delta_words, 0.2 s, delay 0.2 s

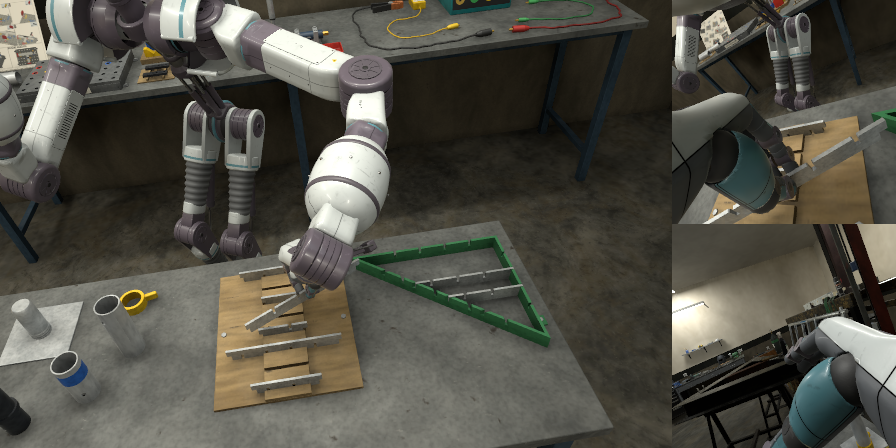R -747 403 798, 62 41 -67, -55 -38 -74, 119, tips 21 -14 152, 30 130 154, 6 130 155. L -128 812 686, -3 100 6, 56 7 -82, 0, tips 22 -47 153, 34 -67 155, 9 -67 155. Base. Camera 890, -6 68 73, 100 8 0

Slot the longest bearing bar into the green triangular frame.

R right 0 L right 37 up 9 away 12 ccw 19t502483494i498508497m499508496 B500500500
